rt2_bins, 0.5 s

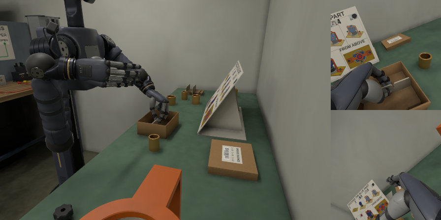R 393 -327 301, 54 84 -10, 84 -54 -5, 96, tips 15 -12 123, 21 106 124, 4 106 125, -13 107 122, -28 104 102. L 453 -128 48, 1 -36 -93, -98 16 -8, 0, tips 15 -38 124, 24 -53 125, 7 -54 125, -10 -43 56, -22 -42 51. Base. Camera 620 -928 385, -16 93 -34, 99 17 -1

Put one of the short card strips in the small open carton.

0 128 128 128 128 128 128 0 128 128 128 128 128 128 128 128 128 128 128 128 128 128 128 128 128 128 128 128 128 218 128 133 128 128 121 128 128 122 128 128 129 131 128 129 130 128 128 128
